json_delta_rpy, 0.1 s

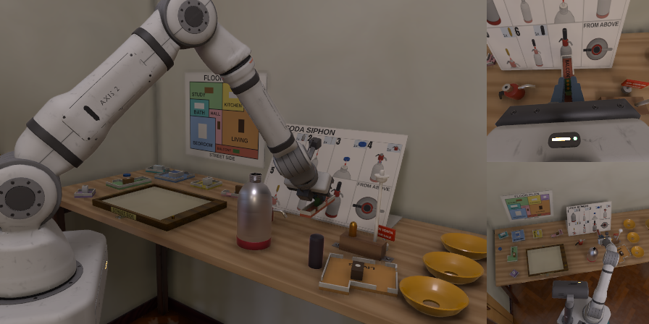R 712 233 117, 60 56 -58, 68 -73 0, 12. Base. Camera 250 -687 422, 25 94 -21, 97 -26 2

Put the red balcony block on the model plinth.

{"arm": {"position": {"x": -10.5, "y": 18.4, "z": 11.1}, "rotation": {"roll": -0.1, "pitch": 0.0, "yaw": 3.0}, "grip": 0.00}}
